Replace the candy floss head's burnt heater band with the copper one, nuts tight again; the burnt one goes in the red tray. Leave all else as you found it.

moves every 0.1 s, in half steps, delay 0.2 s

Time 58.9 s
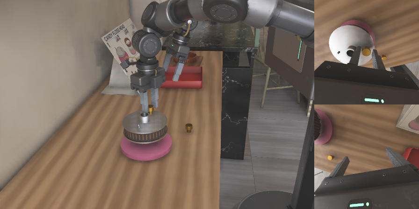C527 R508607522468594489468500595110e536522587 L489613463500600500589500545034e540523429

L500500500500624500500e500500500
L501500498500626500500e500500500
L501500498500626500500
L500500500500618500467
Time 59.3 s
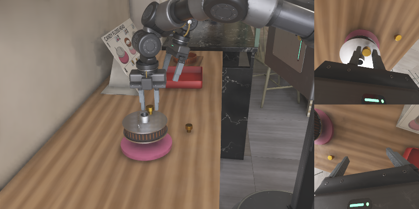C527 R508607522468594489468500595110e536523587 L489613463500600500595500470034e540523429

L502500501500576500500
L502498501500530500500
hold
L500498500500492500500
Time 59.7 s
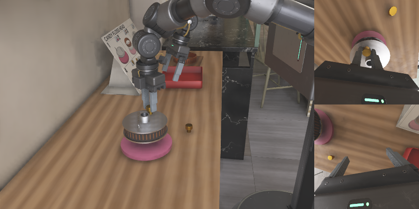C527 R507607522468594489468500595110e536523587 L489613463500600500564500423024e541520431

L500498500500450500500
L500498500500404500500
L500498500501380498500
L500498500501374498500
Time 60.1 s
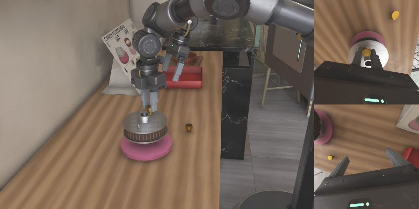C527 R507607522468594489468500595110e536523587 L489613463500600500591500459024e540522430

L502498501500376500500
L502498501500376500500
L502498501500376500500e494520491
L502498501500374500500e498508496
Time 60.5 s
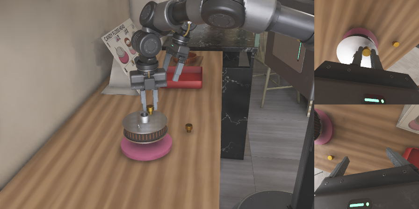C527 R507607522468594489468500595110e536523587 L489613463500600500589500546024e538527427

L502498501500376500500e499504497
L502498501500374500500e500500500
L502498501500372500500e503496499
L502498501500374500500e503496499
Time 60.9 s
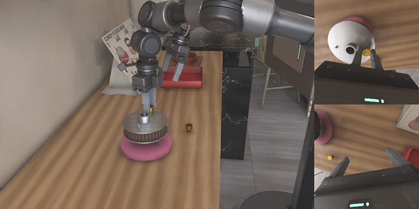C527 R507607522468594489468500595110e536522587 L489613463500600500519500598024e538529427

L502498501500376500500e503496499
L502498501500376500500e500500500
L502498501500376500500e500502496
L502498501500374500500e500502496
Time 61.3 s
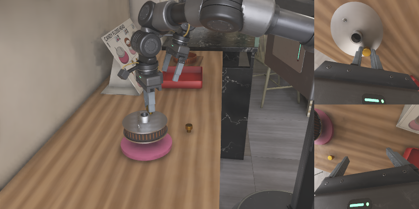C527 R507607522468594489468500595110e536523587 L489613463500600500445500583024e538528427

L502498501500376500500e502496501
L502498501500374500500e500500500
L502498501500374500500e500498500
L502498501500374500500e501498498
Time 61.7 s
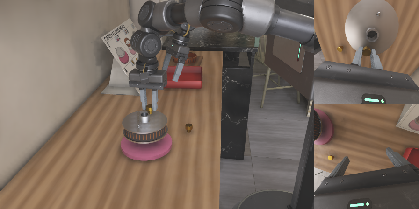C527 R507607522468594489468500595110e536523587 L489613463500600500400500508024e538529427

L502498501500374500500e502496501
L502498501500374500500e500502500
L502498501500374500500e500500500
L502498501500382500500e498504499
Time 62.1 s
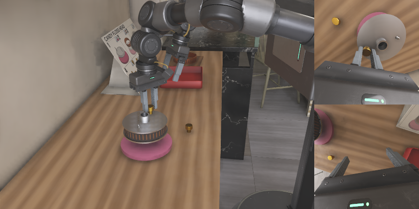C527 R507607522468594489468500595110e536523587 L489613463500600500432500427024e538528427

L502498501500424500500
hold
hold
L502498501500500500500
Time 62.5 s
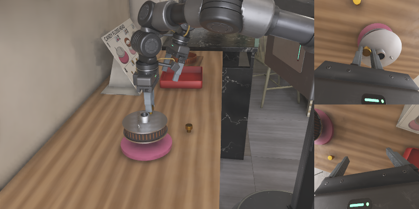C527 R507607522468594489468500595110e536522587 L489613463500600500481500402024e538529426

hold
L502498501500500500515
L502498501500500500509
hold
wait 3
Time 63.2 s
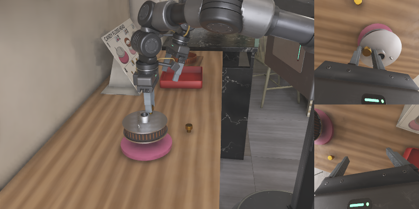C527 R508607522468594489468500595110e536522587 L490612463500600500481500402033e538529426

L498500499500526500500e504488505
L500500500500574500500
L500498500500610500500
L500498500500624500500
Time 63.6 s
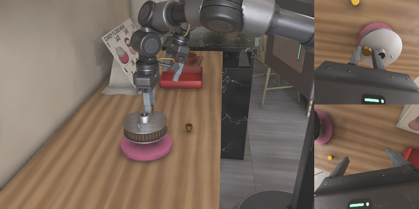C527 R507607522468594489468500595110e536523587 L489613463500600500459500409033e538527427

L501500498500624500500
L501500498500624500500e507484504
L500500500500626500500e503492502
L500498500500626500500e502496501
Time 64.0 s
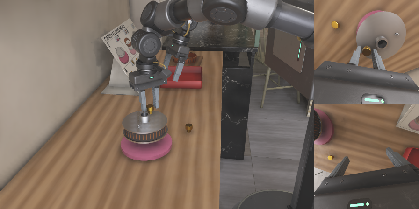C527 R508607522468594489468500595110e536522587 L490612463500600500401500485033e540523429

L500498500500626500500e501500498
L500500500500626500500e499504497
L500500500502624501500e499500497
L500500500500626500500e502496501
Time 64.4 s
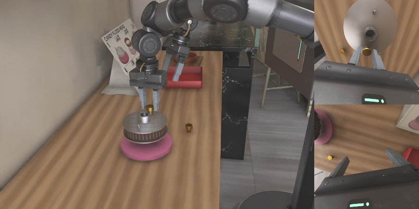C527 R508607522468594489468500595110e536523587 L490612463500600500420500560033e540523429

L500500500500624500500e502498501
L502500501500626500500e500500500
L500500500500624500500e501500498
L500500500500626500500e501500498
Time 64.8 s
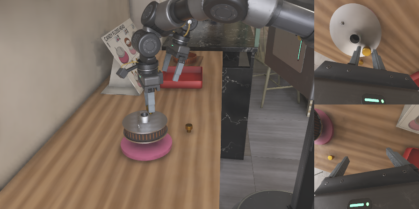C527 R508607522468594489468500595110e536522587 L490612463500600500497500600033e540523429

L500500500500626500500e499504497
L500498500500626500500
L500500500500628500500e502496501
L500498500500628500500e500500500
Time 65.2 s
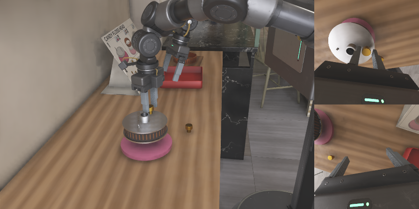C527 R507607522468594489468500595110e536523587 L489612463500600500583500556033e540522429

L500500500500624500500e499504494
L500500500500624500500e499502497
L500500500500626500500
L500500500500626500500
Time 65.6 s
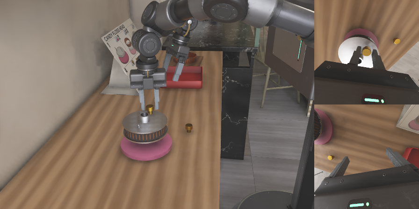C527 R508607522468594489468500595110e536522587 L489612463500600500598500480033e540523429

L502498501500600500467
L503498499500552500500
hold
hold
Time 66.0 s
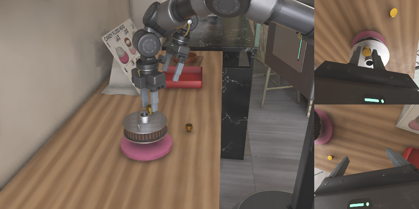C527 R508607522468594489468500595110e536522587 L490612463500600500565500424026e542519431

L498500499500472500500
L498500499500426500500
L498500499500390500500
L500500500500376500500
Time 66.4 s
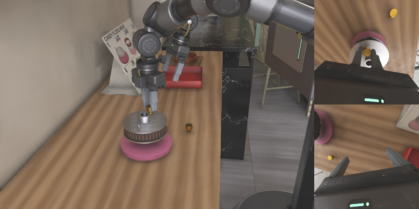C527 R508607522468594489468500595110e536522587 L490612463500600500580500440025e541520430

L501500498500372500500
L501500498500374500500
L501500498500376500500
L501500498500376500500e495518492
